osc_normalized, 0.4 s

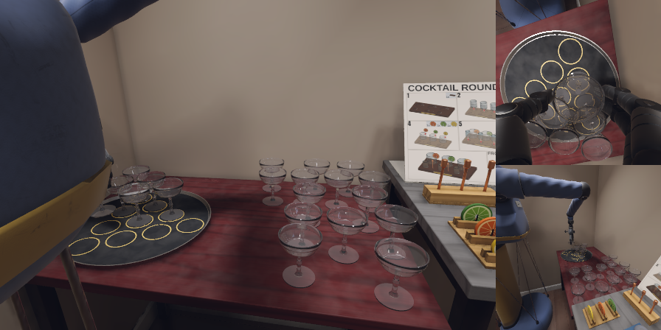R 618 255 163, 0 -1 -100, 33 95 -1, 80, tips 0 -53 177, 15 49 178, -15 50 178. Camera -13 -315 446, 92 20 -34, 21 -98 -3

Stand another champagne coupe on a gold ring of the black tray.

[-0.002, -0.003, -0.122, -0.002, -0.002, -0.037, 0.15, 0.000, 0.000, 0.000, 0.000, 0.000, 0.000, 0.000, 0.000, 0.000]
